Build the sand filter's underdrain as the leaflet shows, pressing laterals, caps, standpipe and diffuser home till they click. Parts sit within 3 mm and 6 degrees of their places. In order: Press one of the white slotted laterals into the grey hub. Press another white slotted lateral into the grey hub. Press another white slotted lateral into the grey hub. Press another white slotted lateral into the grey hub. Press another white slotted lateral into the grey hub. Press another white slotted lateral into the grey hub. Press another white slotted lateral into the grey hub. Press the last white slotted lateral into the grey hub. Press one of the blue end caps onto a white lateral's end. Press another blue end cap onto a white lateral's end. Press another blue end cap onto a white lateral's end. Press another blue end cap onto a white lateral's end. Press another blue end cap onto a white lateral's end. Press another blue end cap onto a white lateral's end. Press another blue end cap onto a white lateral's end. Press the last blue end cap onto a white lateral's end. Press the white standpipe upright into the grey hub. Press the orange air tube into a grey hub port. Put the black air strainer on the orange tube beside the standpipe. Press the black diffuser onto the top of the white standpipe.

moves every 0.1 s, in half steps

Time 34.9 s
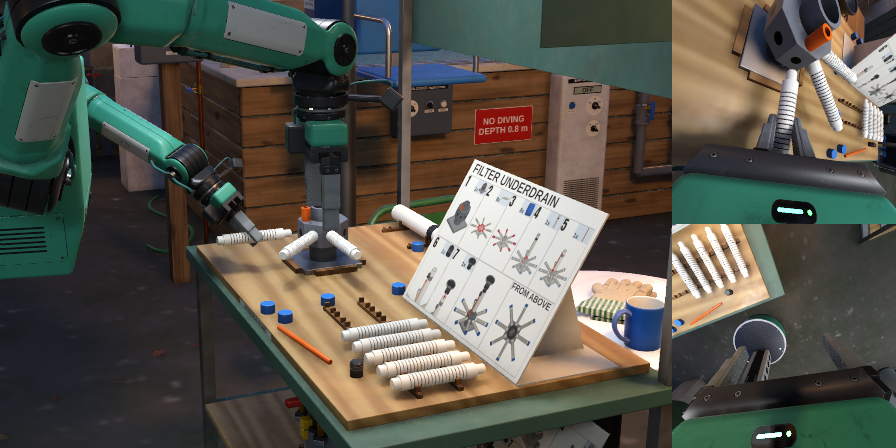C516 R496583564499600500520500402110e434507499 L459646746569570482532448421022e343569789

hold
L502498501
L502498501
L502498501
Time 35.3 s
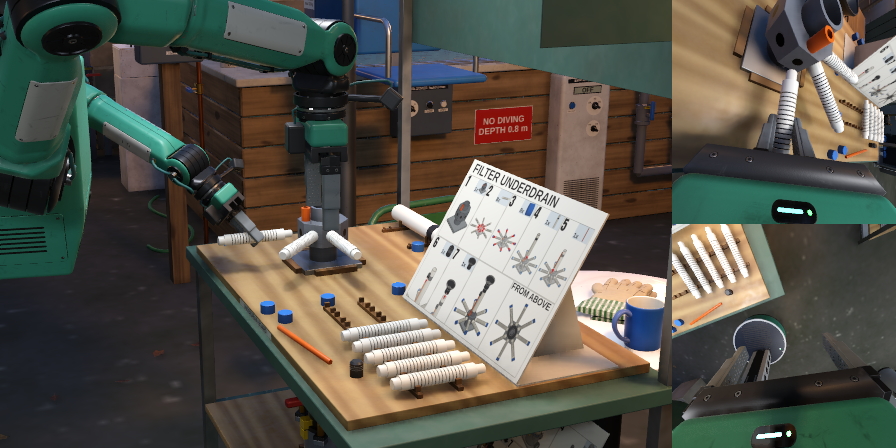C516 R496583564499600500520500402110e434507499 L460646747569571482532449421022e343569789

hold
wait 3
L500498497
L499498494
hold
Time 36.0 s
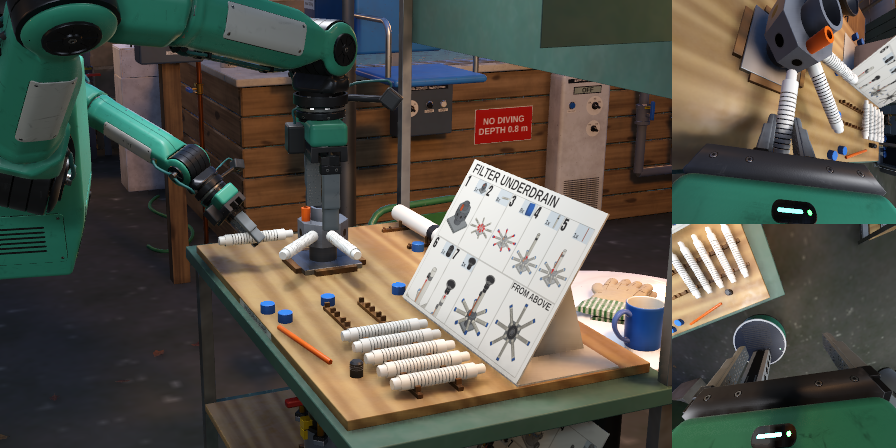C516 R496583564499600500520500402110e434507499 L460646746569571482532449421022e344569789

hold
hold
L510496497500502497500
L520496497
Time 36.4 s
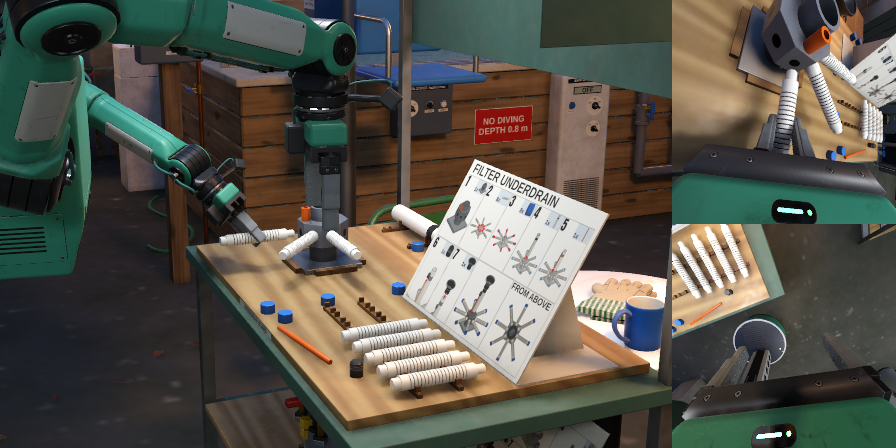C516 R495583564499600500520500402110e434507499 L461646746569570482531448420022e345569789

L520498500
L515498504
L512498504
L512496504
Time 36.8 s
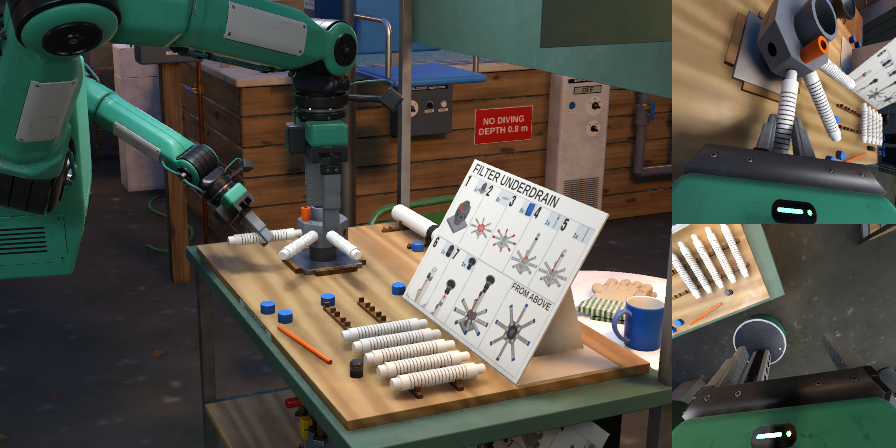C516 R496583564499600500520500402110e434507499 L465646747569570482531448421022e349569790

L515496507
L525498507
L528502506
L525504504
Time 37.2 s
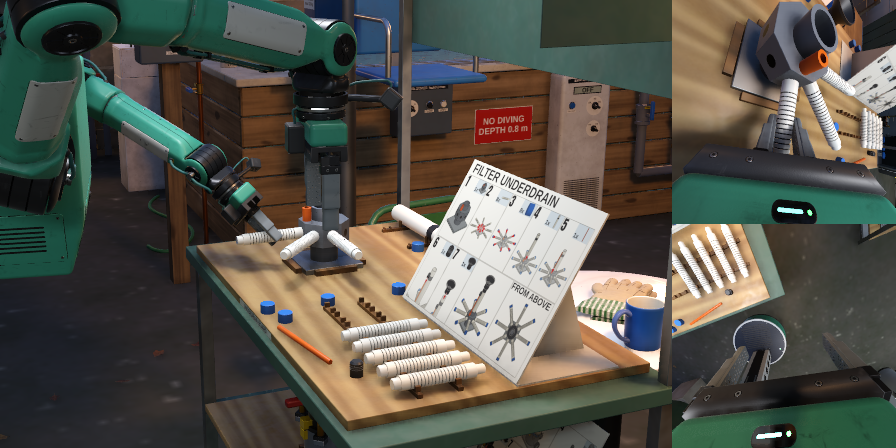C516 R495583565499600500520500402110e434507499 L469646749569570482531448421023e353569791

L520504503
L519504502
L507500500
L495498496
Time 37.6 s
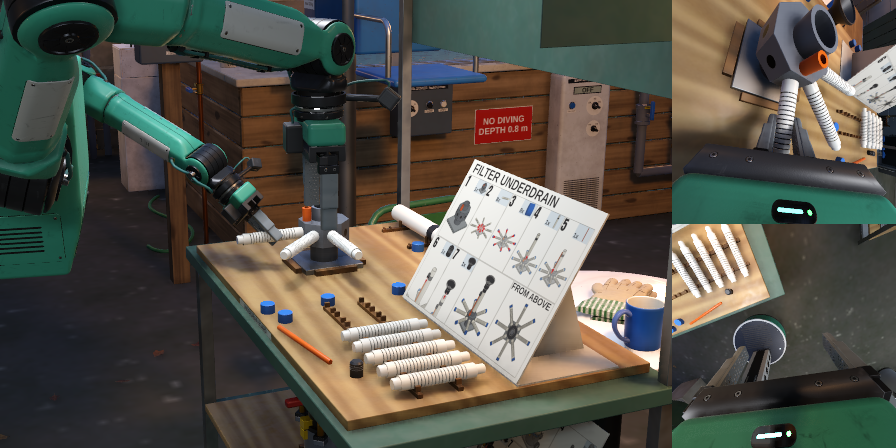C516 R495583565499600500520500402110e434507499 L469646749569570481531448421022e354568791

L489496494
L488496493
L489496492
hold
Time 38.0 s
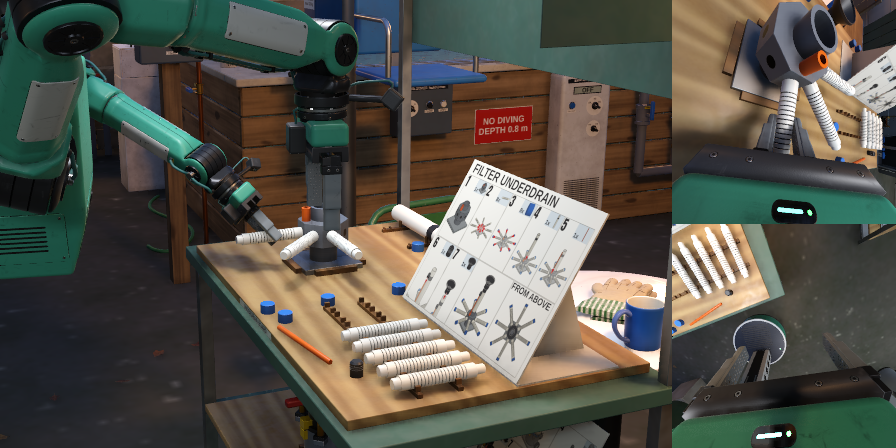C516 R496583565499600500520500402110e433507499 L469646748569570482532448421022e352569791

hold
hold
L500498497
L506498499501502498515
L507498500
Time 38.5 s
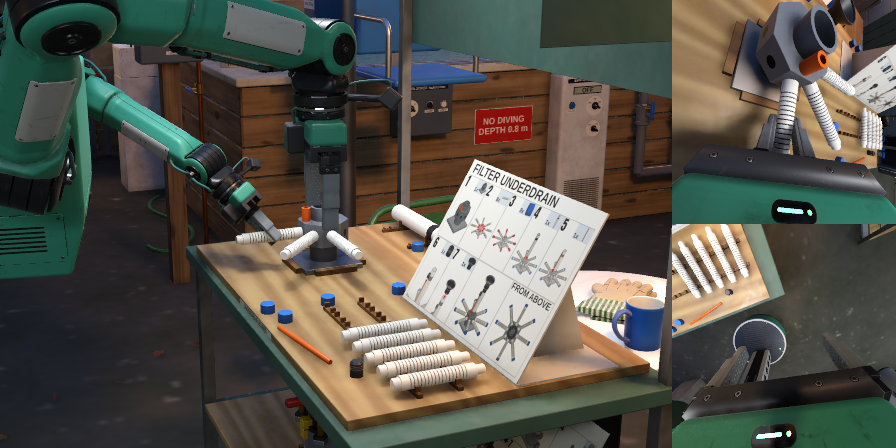C516 R495583564499600500520500402110e433507499 L469646748569570482531448421026e353569791

hold
hold
hold
L490492500
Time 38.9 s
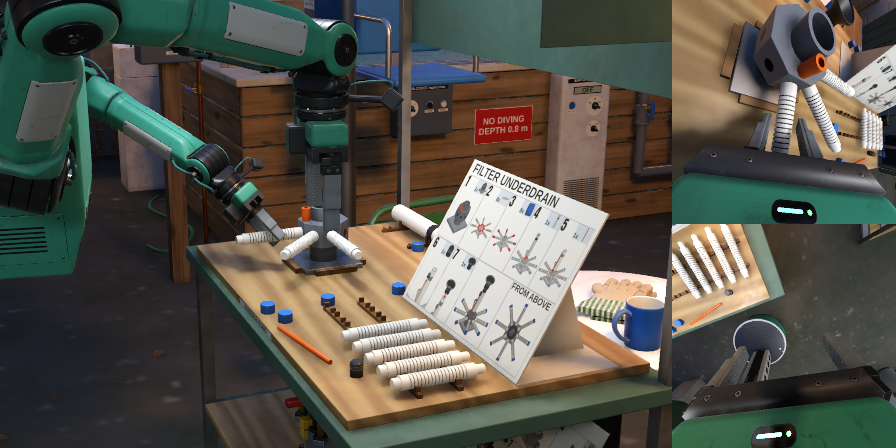C516 R496583564499600500520500402110e433507499 L470646749569570481531448420037e354568791

L482482501
L473468502500502503500
L470456497
L482450481501504508500
